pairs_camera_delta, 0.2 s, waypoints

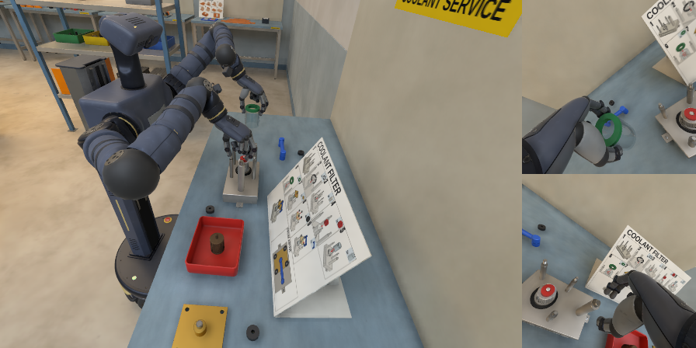R -71 -64 795, -6 78 62, 99 13 -7, 41, tips 15 19 125, 24 75 126, 7 75 125, -10 40 66, -21 39 60. L -34 -251 997, -7 78 62, -100 -7 -2, 51, tips 15 -14 124, 24 -80 126, 6 -79 125, -10 -42 56, -22 -42 51. Base. Camera 1497, 6 -78 -62

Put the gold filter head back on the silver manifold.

R: position x=-7 y=+36 z=-33 rotation rx=+0.0 ry=+0.4 rz=+0.3 grip=+1 thumb thumb_x=+0 thumb_y=+0 thumb_z=+0 index index_x=+0 index_y=+1 index_z=+0 ring ring_x=+0 ring_y=+0 ring_z=-1 little little_x=+0 little_y=+0 little_z=+0 | L: position x=-7 y=+25 z=-46 rotation rx=-0.2 ry=+0.1 rz=+0.1 grip=-15 thumb thumb_x=+1 thumb_y=-17 thumb_z=-3 index index_x=-1 index_y=+10 index_z=-1 middle middle_x=+0 middle_y=+9 middle_z=-2 ring ring_x=+0 ring_y=+0 ring_z=+0 little little_x=+0 little_y=+0 little_z=+0 | base forward=+0 left=+0 turn_left=+0.0
